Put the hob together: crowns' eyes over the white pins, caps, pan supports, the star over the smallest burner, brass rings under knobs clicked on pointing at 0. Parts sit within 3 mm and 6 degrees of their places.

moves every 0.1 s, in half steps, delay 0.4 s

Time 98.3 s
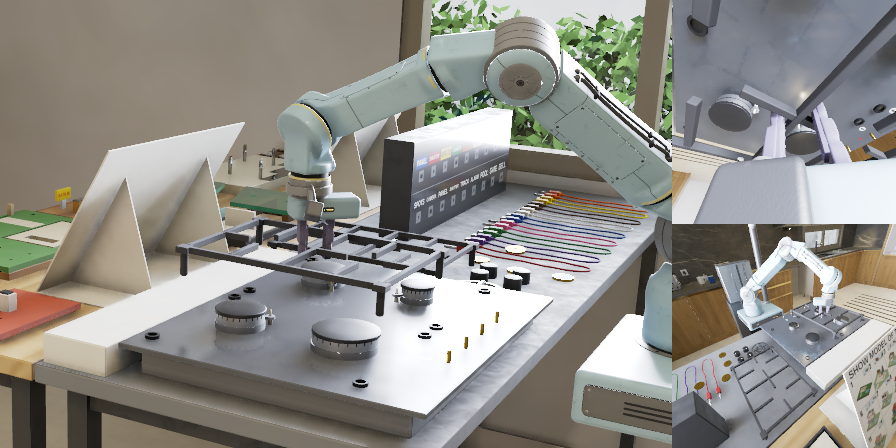C514 R493614656500600500595500532027e565533631

R497528479
R501514502
R502500504
hold
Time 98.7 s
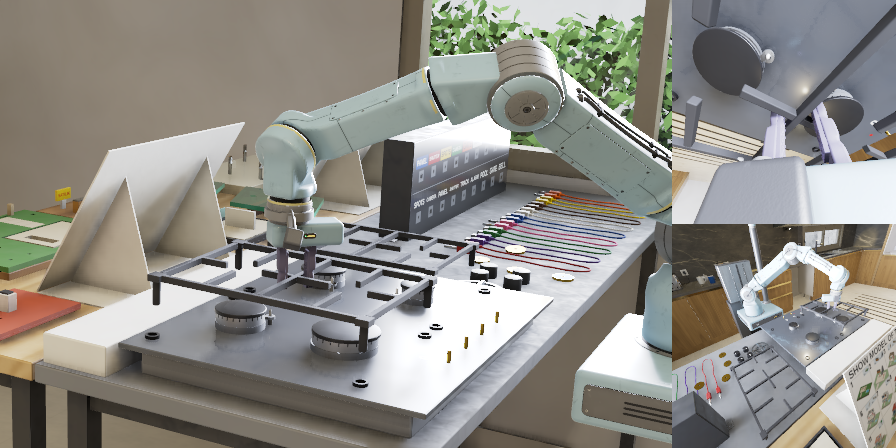C514 R488618632500600500595500532027e564541620

hold
hold
hold
R503490501
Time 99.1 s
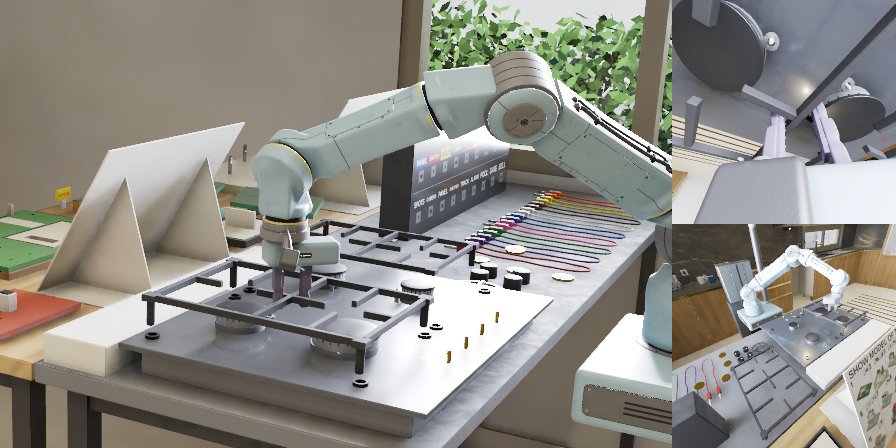C514 R487623629500600500594500533027e563544619

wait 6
R504500500
R504508500
R504512498
R502508499
R502506499
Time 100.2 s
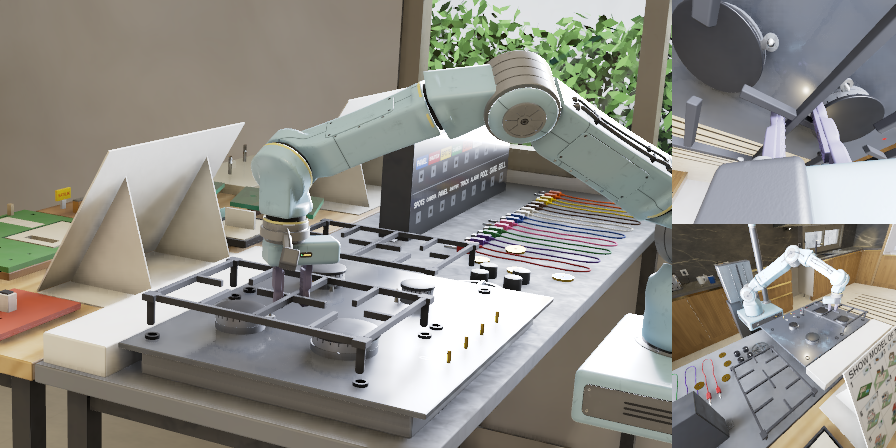C514 R487623629500600500594500533027e563543619

R503504501
R501502502
hold
R500500500
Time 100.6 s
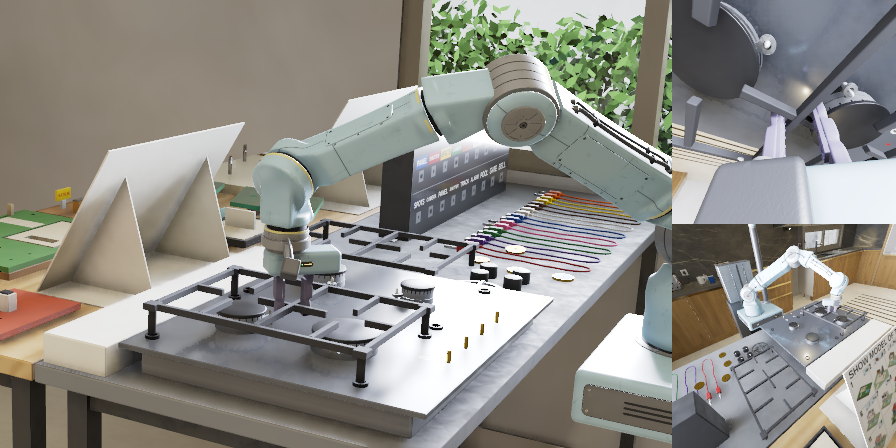C514 R487627629500600500594500533027e562545619

hold
R500492500
R500492500499500498500
hold
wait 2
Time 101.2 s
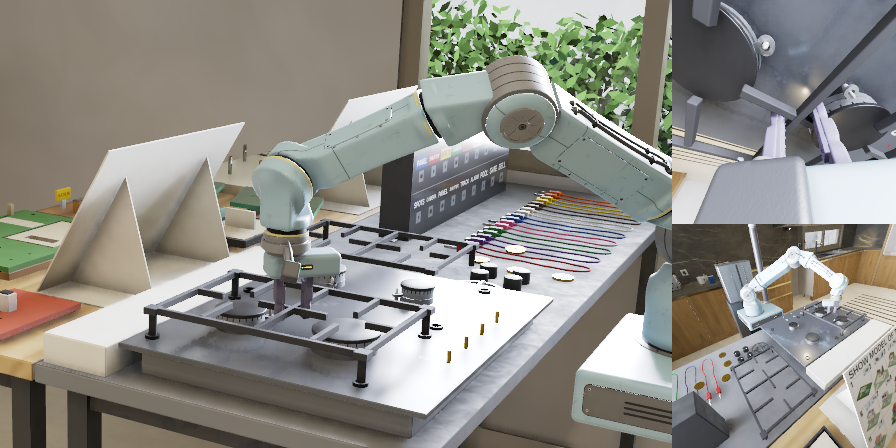C514 R488628629500600500594500533027e562545619

R502500499500500500513
hold
hold
hold
R500502500
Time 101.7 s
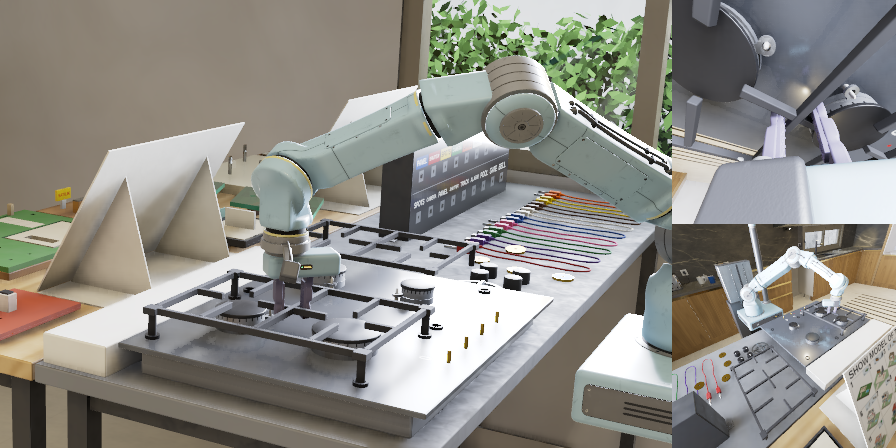C514 R487628629500600500594500533027e562545619

R495502498
R492494497
R496472500
R501450506501500502500
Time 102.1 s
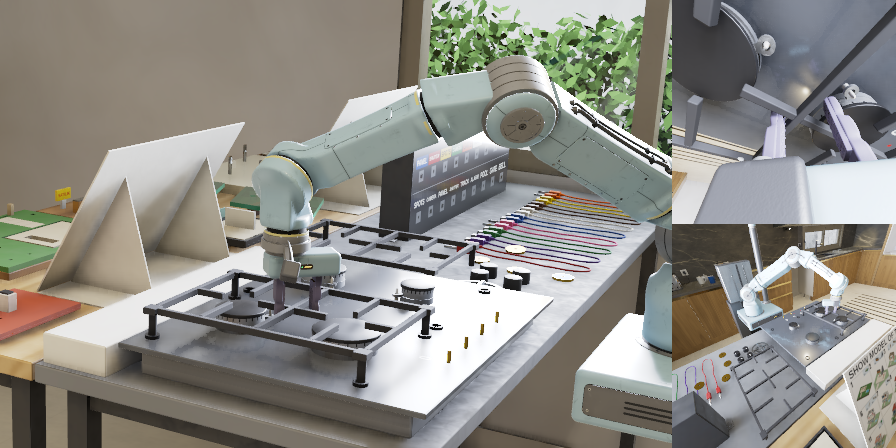C514 R488627629500600500594500533040e562545619

R505434520
R511438543
R520462581
R526488609
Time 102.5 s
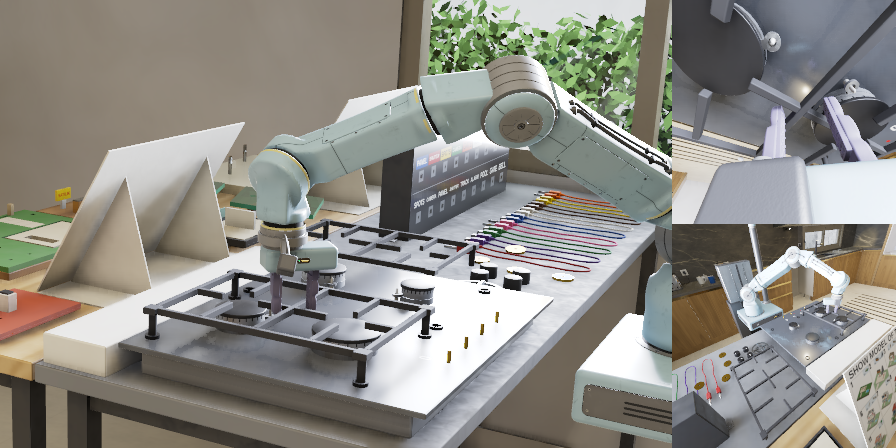C514 R486624629500600500594500533040e562545619

R528496619
R530498618
R530498618e497484554
R528502619
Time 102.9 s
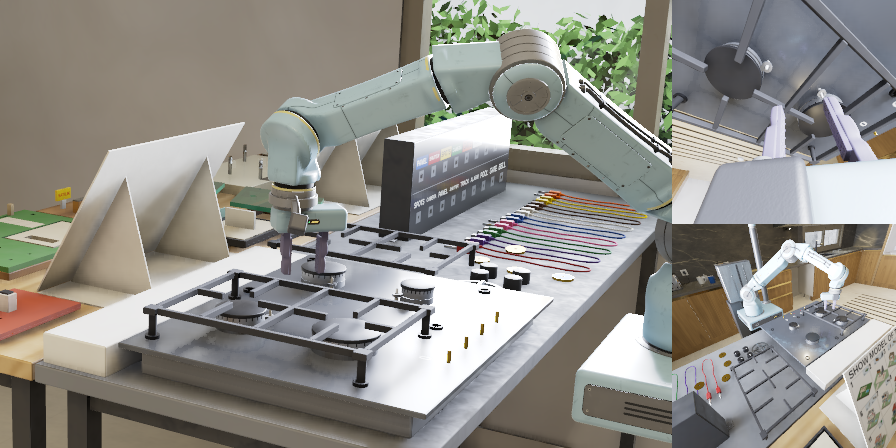C514 R490613642499600500594501533040e565537625

R528504619501500497500
R529504621
R528506619
R530508618
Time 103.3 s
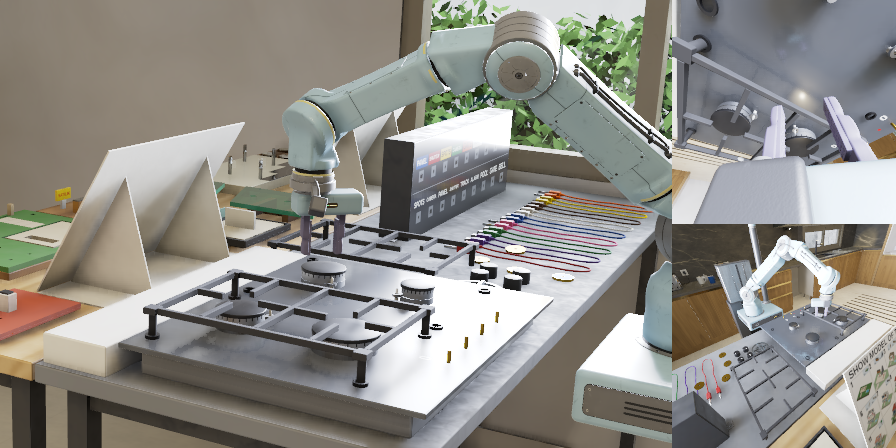C514 R496613668499600500594501533040e565531637

R530510618
R528512619
R528514617e490522569
R528516617
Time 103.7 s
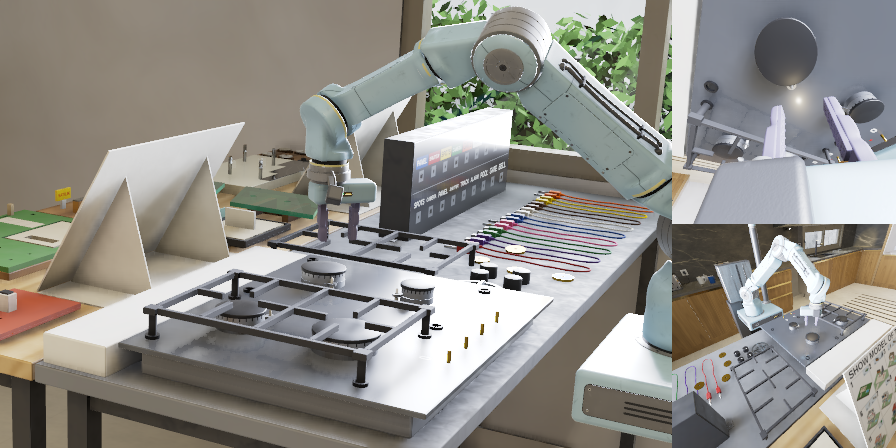C514 R502614695500600500594500533040e564530652

R527518615
R529518616
R529520616
R527522615
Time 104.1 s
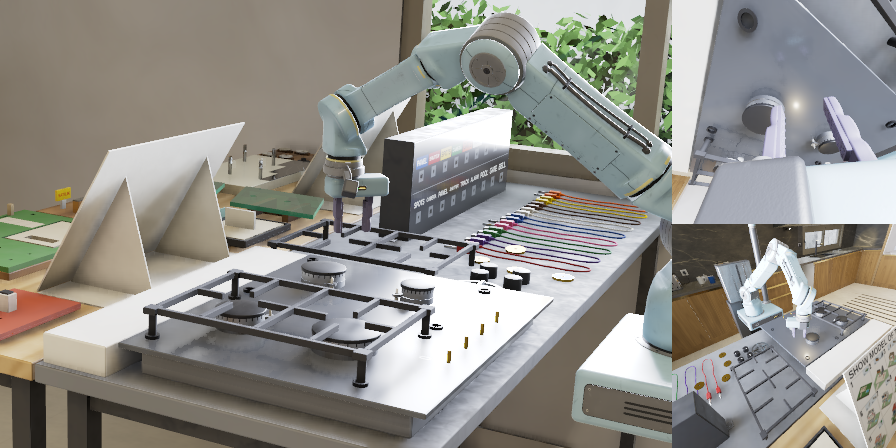C514 R508617721500600500594500533040e562533667

R528524617
R528526613500500500500
R525524603
R520524581
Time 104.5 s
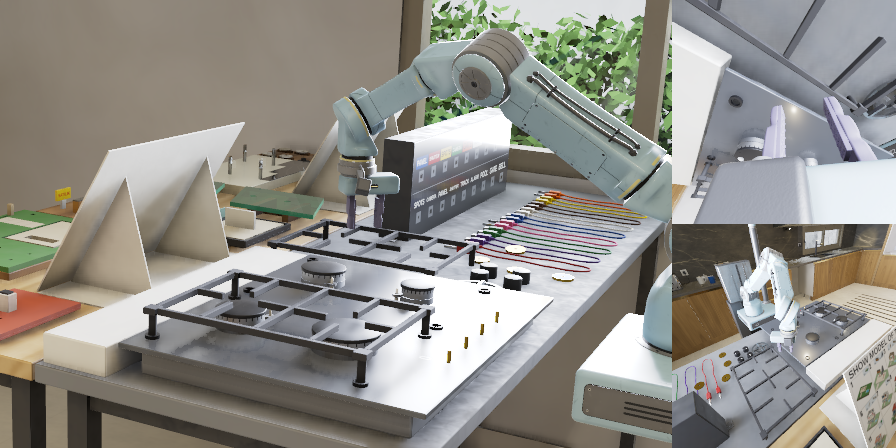C514 R514621747500600500594500533040e562540685

R512526550
R504524522
R502514508
R501504502
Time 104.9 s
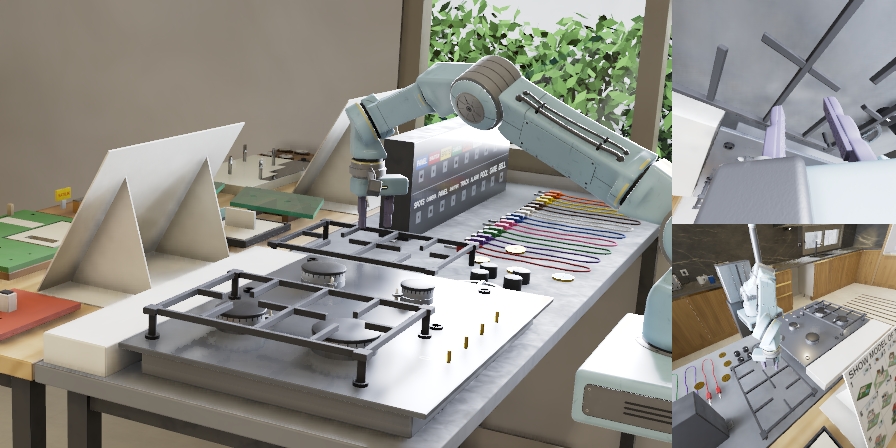C514 R520626770500600500594500533040e564552704

hold
hold
hold
hold
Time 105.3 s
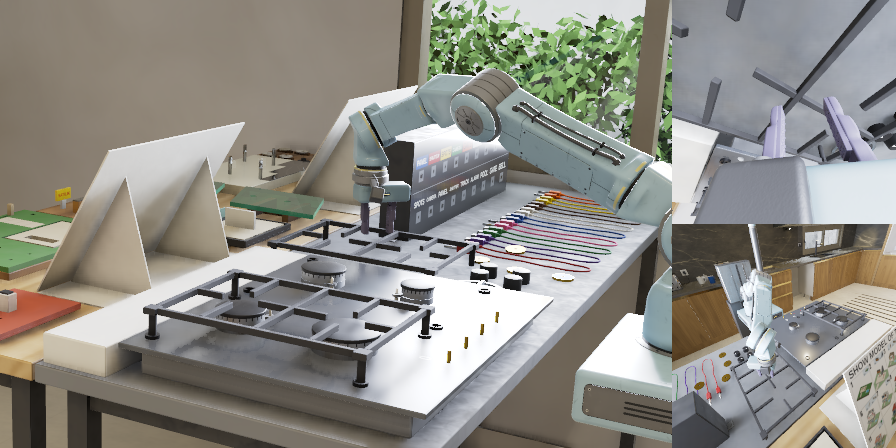C514 R521631775500600500594500533040e565558711

R499502498
hold
hold
hold
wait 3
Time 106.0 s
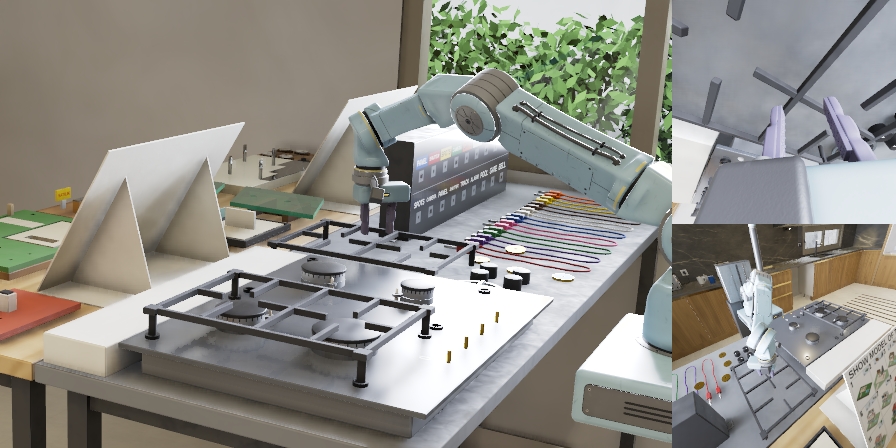C514 R520631775500600500594500533040e565558710

R500520500
R500538500
R500542500
R500532500500500500460
R503520503
R506506504
R505498502
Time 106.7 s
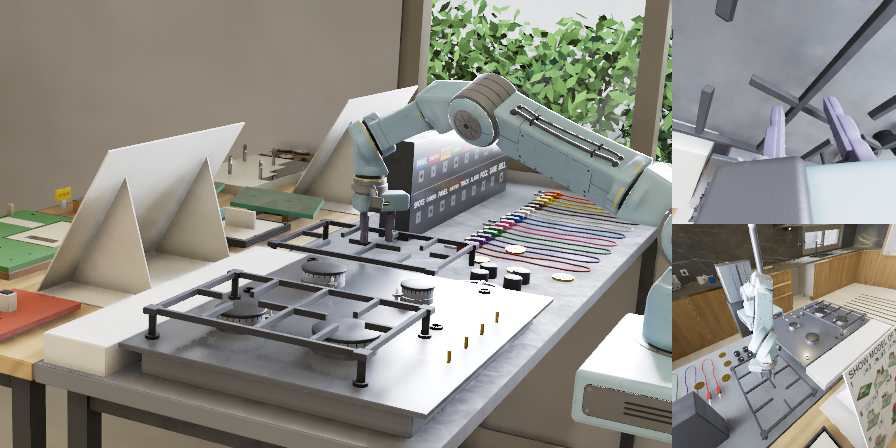C514 R520636775500600500594500533040e565560711

hold
hold
hold
hold
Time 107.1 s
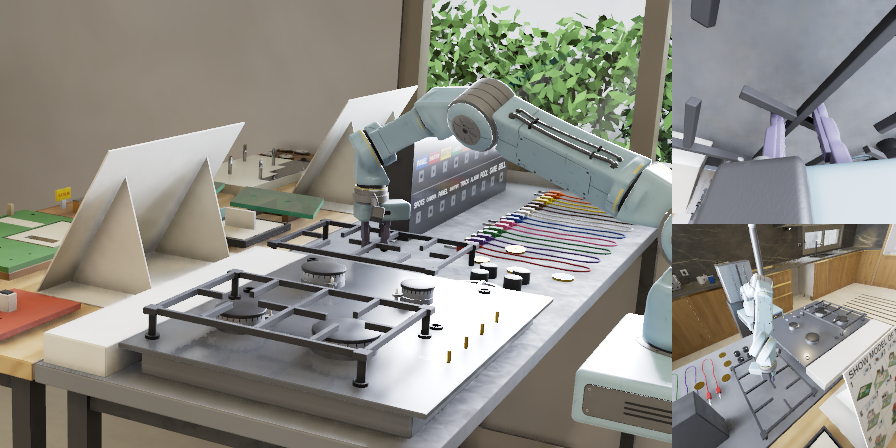C514 R521640775500600500594500533027e564562712

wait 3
R501496502
hold
hold
R500472500
R500446500e502478490
R500418500e506468489
R499402494
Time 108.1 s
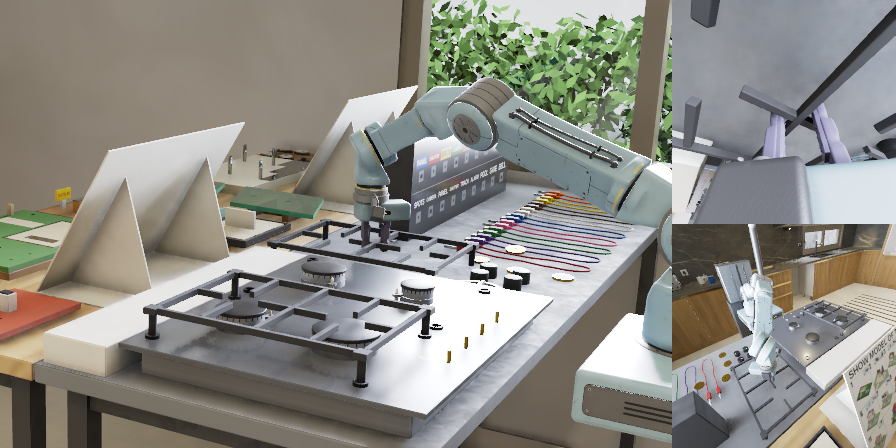C514 R521640775500600500594500533027e564562712

R497408466
R497424431
R493450400
R492464383
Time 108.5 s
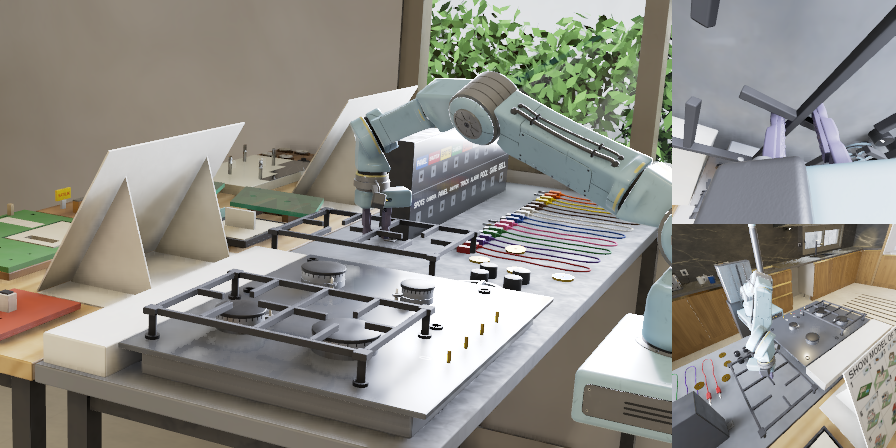C514 R521631775500600500594500533027e565558710

R490474374
R491476376
R493482375e506452407
R493486375
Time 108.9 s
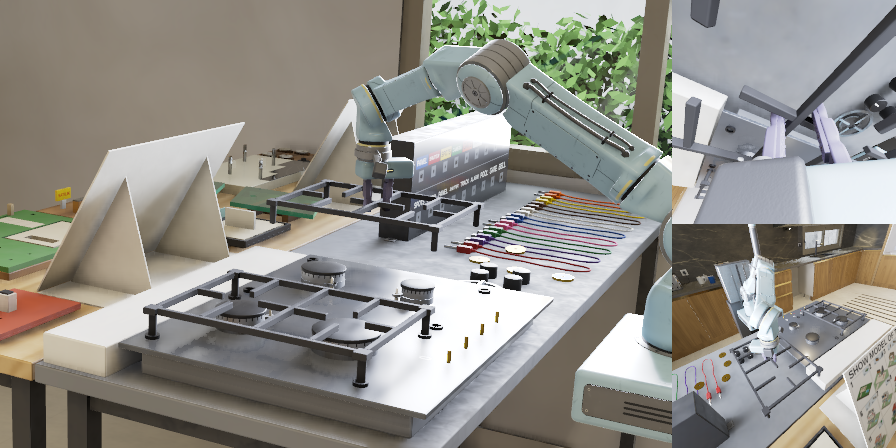C514 R521616763500600501594500533027e566543698

R493492375
R493498375
R493502375
R492506378
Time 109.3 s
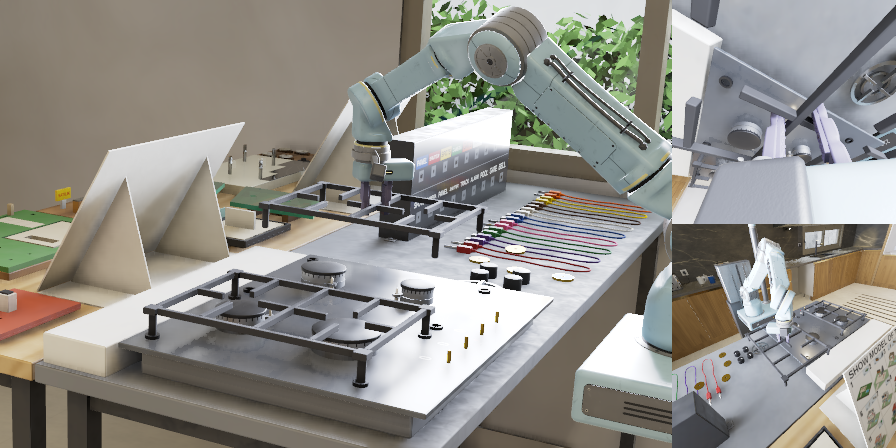C514 R519613736499600500595500533027e567530678

R494514397
R495524418
R498530453
R501528482e484516485
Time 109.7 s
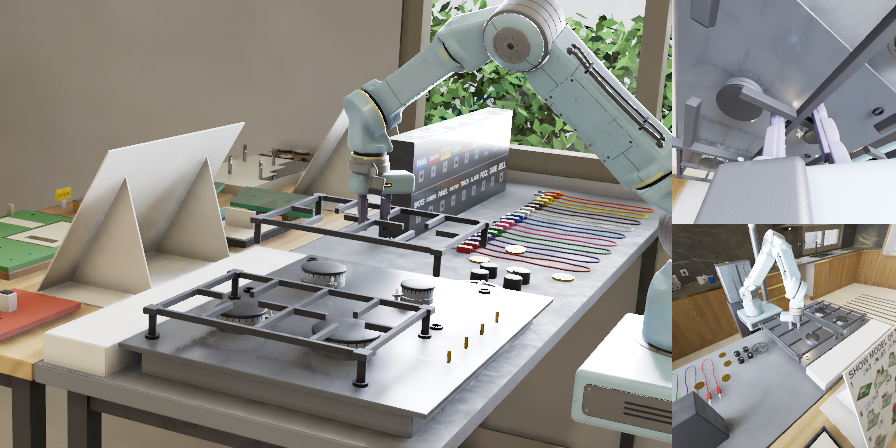C514 R517614709500600500595500532027e570523660

R502514499e489512494
hold
hold
hold
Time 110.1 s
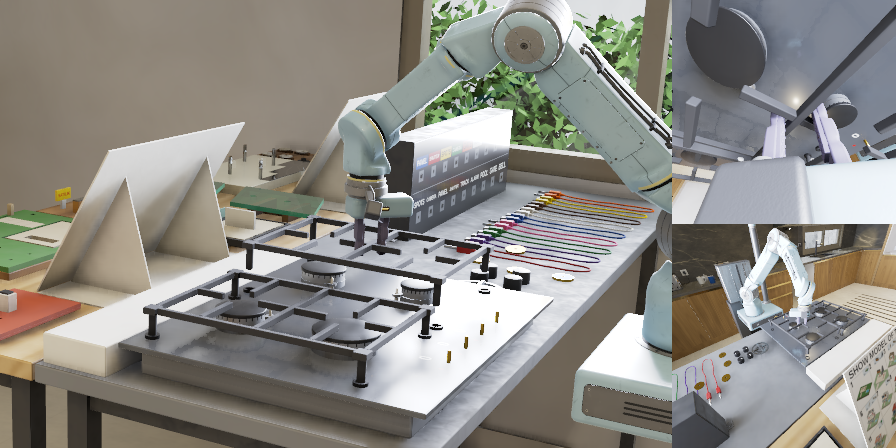C514 R516620690500600500594500533027e570523650

hold
hold
R502494499
hold
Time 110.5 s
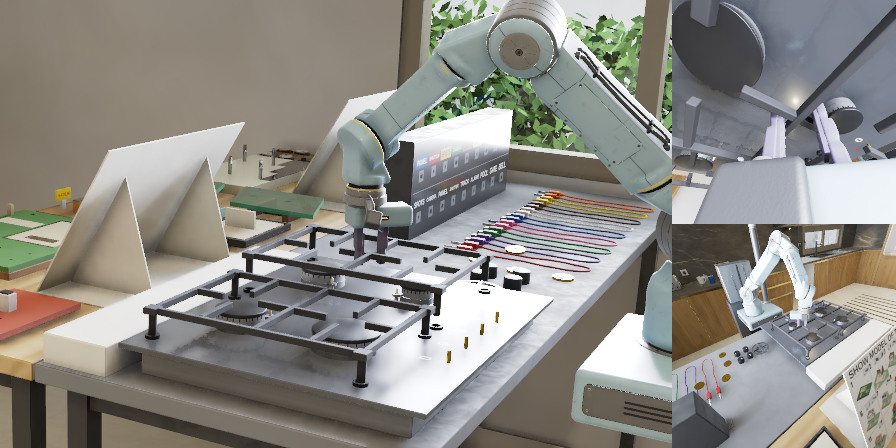C514 R516623690500600500594500533027e569525650

hold
R502492499
hold
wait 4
R502502499
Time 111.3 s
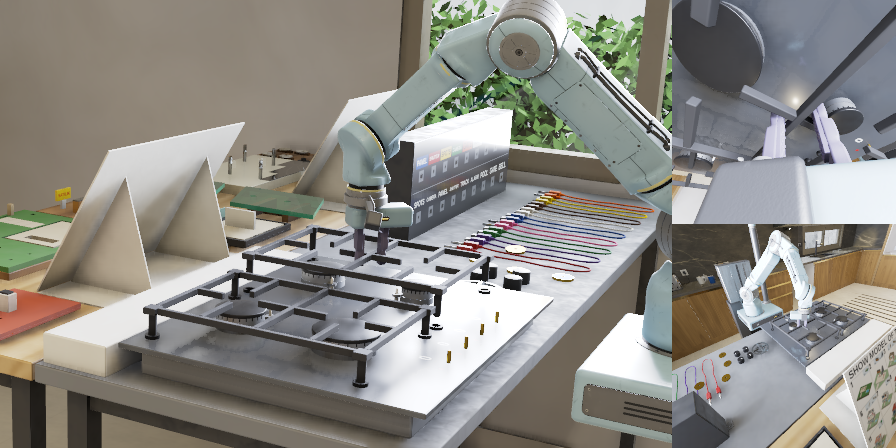C514 R516623690500600500594500533027e569525649

R502512499
R502514499
R503508501
R503506501
R503506501
hold
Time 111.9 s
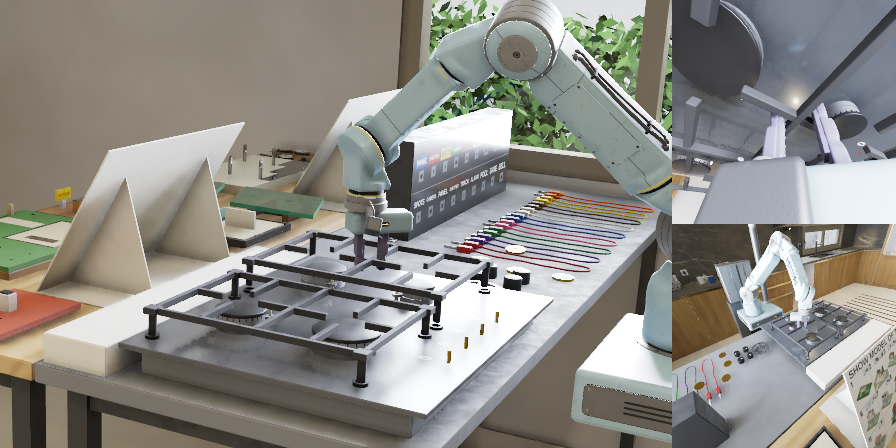C514 R516626690500600500594500533027e568526650

R502500499
hold
hold
R500492500
hold
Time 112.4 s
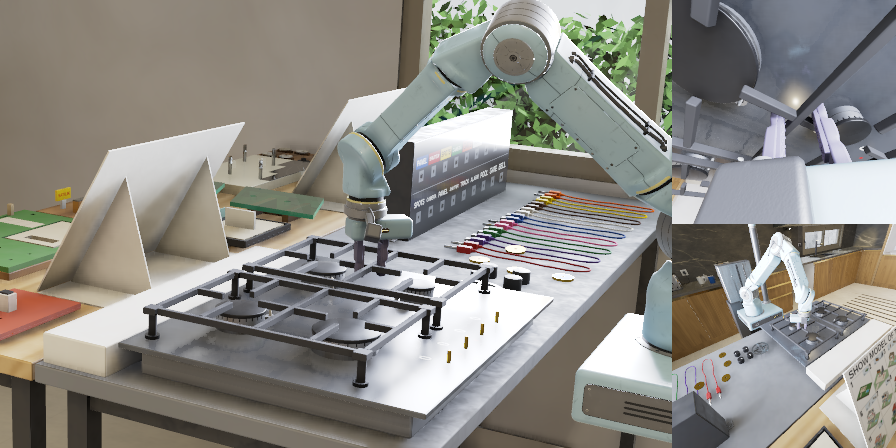C514 R517628690500600500594500533027e567527650

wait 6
R502500499500500500513
hold
R502500499
hold
hold
R497502497
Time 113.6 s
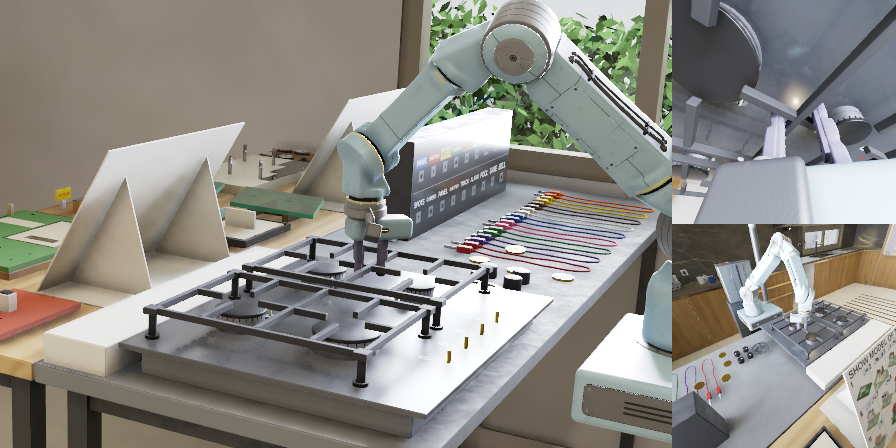C514 R516628690500600500594500533029e567527650

R494498496
R495476498
R499452503
R507430506
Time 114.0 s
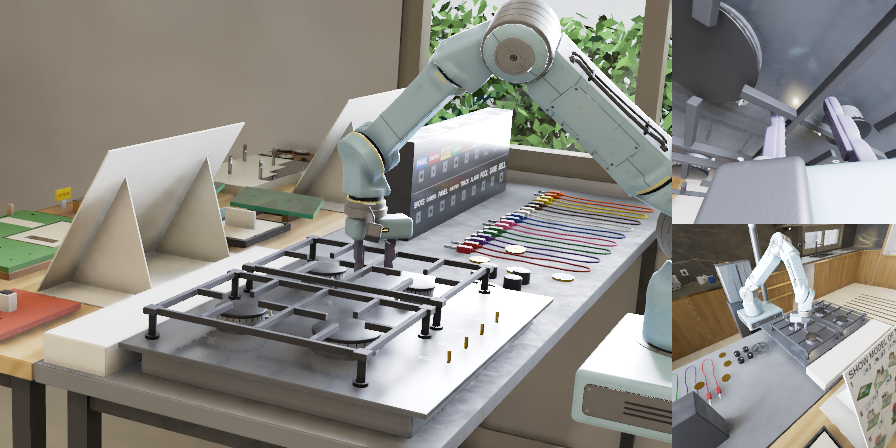C514 R517628690500600500594500533040e567527650

R518426516
R547442540
R574462565500500500497
R585482575
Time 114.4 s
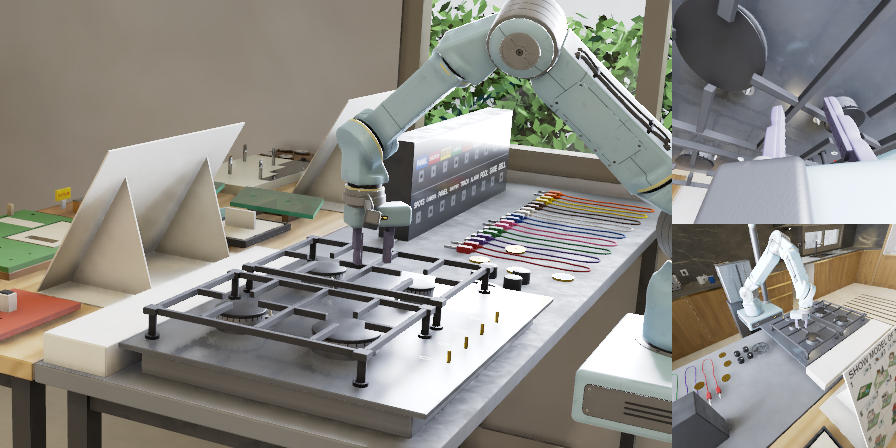C514 R516621690500600500594500533040e569525650

R589494578500498500496
R591500579
R588508576e524486542
R584528572e509500544
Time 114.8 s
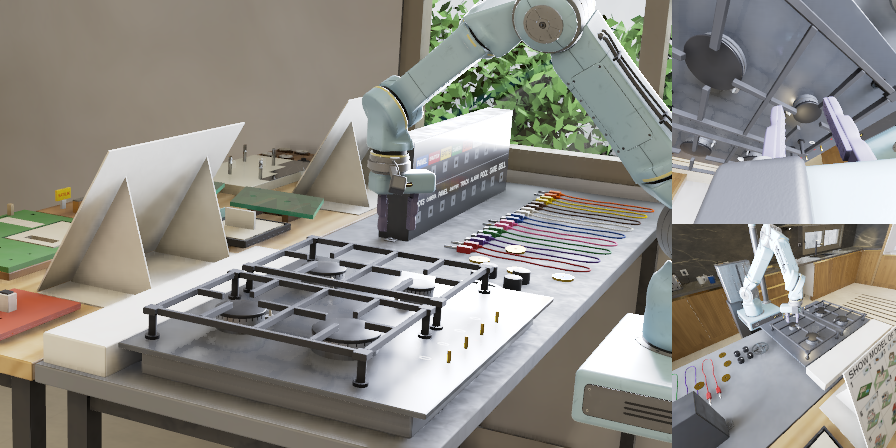C514 R528610700500600500594500533037e578516654

R577550566
R570572560499498498500
R558584550
R549582544
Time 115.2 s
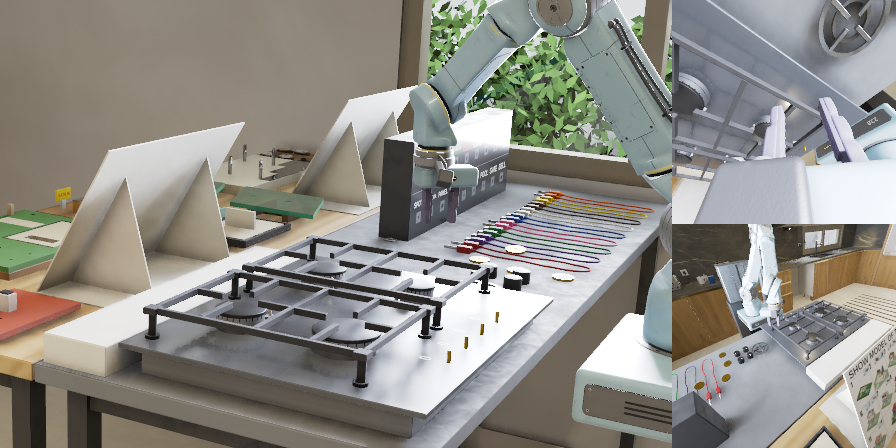C514 R547611717499600500594500534036e585511664

R540568534
R525554521
R510536508
R503518501
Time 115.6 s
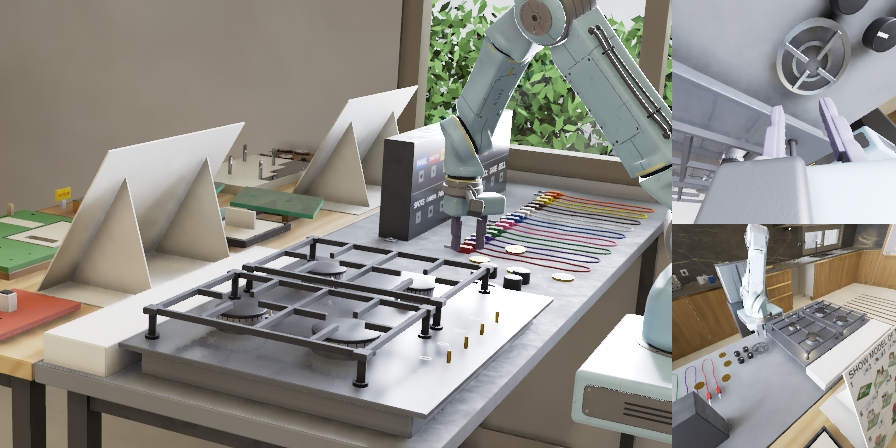C514 R561627730500600500594500535036e583515677

hold
hold
hold
hold
